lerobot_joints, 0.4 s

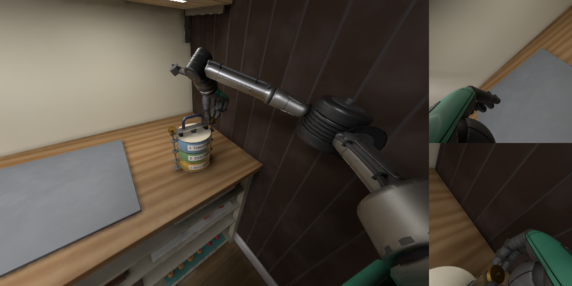R joints 100 34 -79 78 50 -104 88, 637 -230 199, 0 0 -100, 61 -80 1, 20, tips 16 28 124, 24 63 125, 6 63 125, -10 41 57, -22 41 51. L joints 100 85 -54 124 83 -97 46, 419 331 313, 0 0 -100, -98 -17 0, 96, tips 15 12 123, 21 -106 124, 4 -106 125, -13 -107 122, -28 -104 102. Torso joints 226. Base. Camera 150 -34 462, 74 -32 -59, -36 -93 5
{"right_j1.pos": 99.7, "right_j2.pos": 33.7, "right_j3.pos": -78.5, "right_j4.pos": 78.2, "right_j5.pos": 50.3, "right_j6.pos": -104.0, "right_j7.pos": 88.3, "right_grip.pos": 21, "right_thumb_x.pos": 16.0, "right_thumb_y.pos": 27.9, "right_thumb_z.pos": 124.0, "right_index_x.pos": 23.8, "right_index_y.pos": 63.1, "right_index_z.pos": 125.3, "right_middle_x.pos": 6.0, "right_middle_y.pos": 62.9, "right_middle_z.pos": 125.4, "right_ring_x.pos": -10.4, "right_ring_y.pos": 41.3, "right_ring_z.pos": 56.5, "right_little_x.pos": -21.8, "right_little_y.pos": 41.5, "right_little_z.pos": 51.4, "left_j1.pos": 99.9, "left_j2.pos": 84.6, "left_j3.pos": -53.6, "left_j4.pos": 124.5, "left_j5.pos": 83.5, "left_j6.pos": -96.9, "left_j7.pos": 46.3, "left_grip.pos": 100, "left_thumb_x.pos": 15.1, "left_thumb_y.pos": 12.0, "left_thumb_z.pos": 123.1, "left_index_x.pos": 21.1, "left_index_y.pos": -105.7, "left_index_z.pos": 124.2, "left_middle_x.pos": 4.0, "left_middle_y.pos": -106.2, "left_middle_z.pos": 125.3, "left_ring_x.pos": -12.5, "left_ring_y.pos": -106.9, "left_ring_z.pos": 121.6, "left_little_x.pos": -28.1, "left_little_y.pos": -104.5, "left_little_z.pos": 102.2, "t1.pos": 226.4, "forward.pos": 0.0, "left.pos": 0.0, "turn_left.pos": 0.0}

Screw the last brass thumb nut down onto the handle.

{"right_j1.pos": 99.5, "right_j2.pos": 35.1, "right_j3.pos": -78.3, "right_j4.pos": 79.8, "right_j5.pos": 50.5, "right_j6.pos": -102.0, "right_j7.pos": 85.2, "right_grip.pos": 22, "right_thumb_x.pos": 16.0, "right_thumb_y.pos": 26.7, "right_thumb_z.pos": 124.1, "right_index_x.pos": 23.7, "right_index_y.pos": 64.2, "right_index_z.pos": 125.3, "right_middle_x.pos": 6.0, "right_middle_y.pos": 64.0, "right_middle_z.pos": 125.4, "right_ring_x.pos": -10.3, "right_ring_y.pos": 40.7, "right_ring_z.pos": 56.4, "right_little_x.pos": -21.1, "right_little_y.pos": 40.7, "right_little_z.pos": 52.0, "left_j1.pos": 100.0, "left_j2.pos": 84.5, "left_j3.pos": -53.6, "left_j4.pos": 124.5, "left_j5.pos": 83.5, "left_j6.pos": -96.9, "left_j7.pos": 46.4, "left_grip.pos": 100, "left_thumb_x.pos": 15.1, "left_thumb_y.pos": 12.0, "left_thumb_z.pos": 123.1, "left_index_x.pos": 21.1, "left_index_y.pos": -105.7, "left_index_z.pos": 124.2, "left_middle_x.pos": 4.0, "left_middle_y.pos": -106.2, "left_middle_z.pos": 125.3, "left_ring_x.pos": -12.5, "left_ring_y.pos": -106.9, "left_ring_z.pos": 121.6, "left_little_x.pos": -28.1, "left_little_y.pos": -104.5, "left_little_z.pos": 102.2, "t1.pos": 226.5, "forward.pos": 0.0, "left.pos": 0.1, "turn_left.pos": 0.0}
